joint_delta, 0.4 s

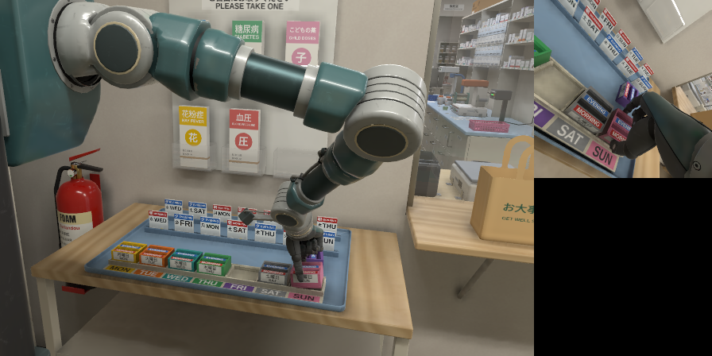R joints 2 80 -51 112 3 -38 75, 384 -385 57, 1 -17 -98, 100 -1 1, 34, tips 15 14 124, 15 81 125, 6 45 63, -10 43 56, -22 42 50. Torso joints 832. Base. Camera -476 -450 527, 94 17 -28, 19 -98 3

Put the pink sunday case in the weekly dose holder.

R492506503474514573524485t501518498i501482497m500500500r500500500l500500500 B500500500
